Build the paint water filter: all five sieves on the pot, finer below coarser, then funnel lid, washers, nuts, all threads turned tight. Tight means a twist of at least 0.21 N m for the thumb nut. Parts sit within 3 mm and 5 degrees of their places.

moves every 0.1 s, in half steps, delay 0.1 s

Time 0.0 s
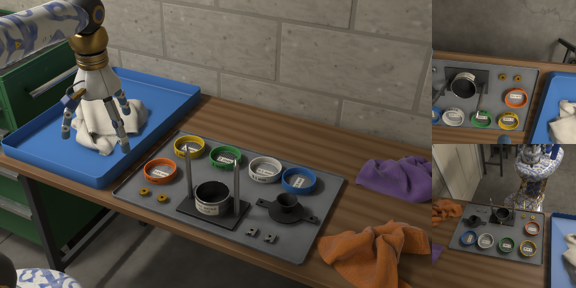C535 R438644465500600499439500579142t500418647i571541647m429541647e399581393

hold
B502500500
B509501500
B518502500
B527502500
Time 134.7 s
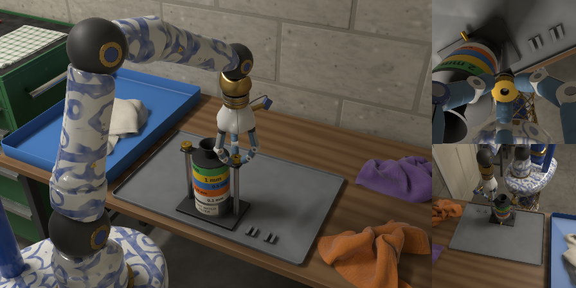C535 R505681488500600501495501400022t500481646i517510646m484510646e447586440

R500500500497570501500t500502499i498499499m503498499
R500500500497518501500t500499500i501500500m499500500
R501498498501456503500t500499500i501500500m499501500
R501494498503408504500t500498500i501501500m498501500
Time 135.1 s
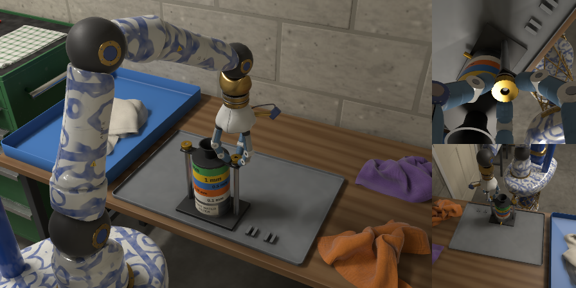C535 R505681488499600500459500409025t500480646i518511646m483511646e447586441

R501490498504384505500t500498500i501501500
R501490498507378504500
R501494498510378503500t500499500m499501500
R503498499508380502500t500498500i501500500m498501500
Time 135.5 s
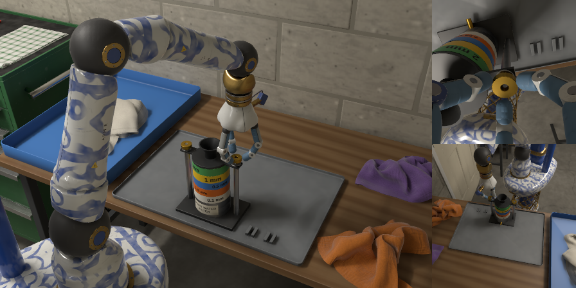C535 R505679488495600502540504409028t500478646i519512646m481511646e449586440

R502500501507378499500
R500500500508380498500i501500500
R499502497509378496500
R501506498507380495500
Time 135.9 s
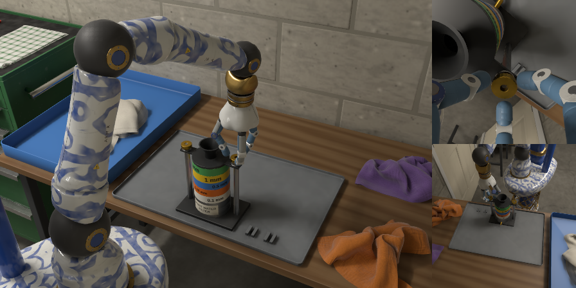C535 R505679488494600503596507474031t500476646i520512646m480512646e450586438

R502510501506380497500t500499501i501500501
R499510502506380497500t500501501i499499501m501499501
R500506500506380497500t500504500i496498500m503498500
R500500500506386497500t500505500i495497500m504497500
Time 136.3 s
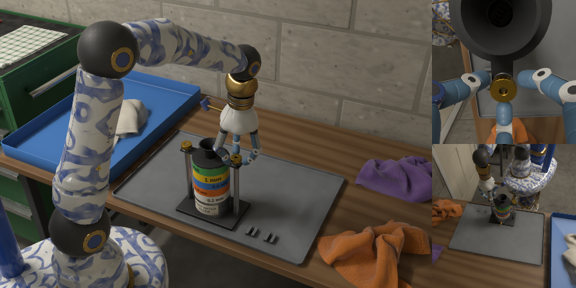C535 R505681488494600503581504559031t500476647i520512647m480512647e452586438

R500500500505430498500t500505500i495497500m504497500
R500500500503482499500t500500499i500499500m504497500
R500500500497546501500t500502499i497498499m502499499
R500500500494594503500t500506498i493496496m506497497
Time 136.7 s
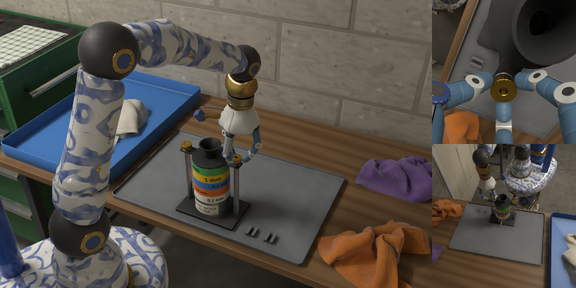C535 R505681488494600503555501584025t500479647i518510647m483510647e453586437

R498500499493614505500t500510497i488494494m509494495
R498500499493620505500t500510496i487494494m510493495
R500498500494620503500
R500498500492622502500m510493494
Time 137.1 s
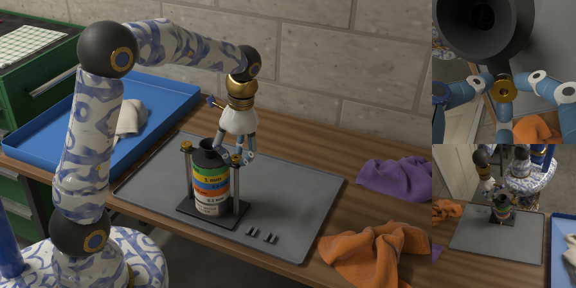C535 R505681488493600503599506516023t500480647i516510646m483510646e452586438

R500500500492622502500
R500500500493620505500
R500498500494620503500
R500498500494622503500
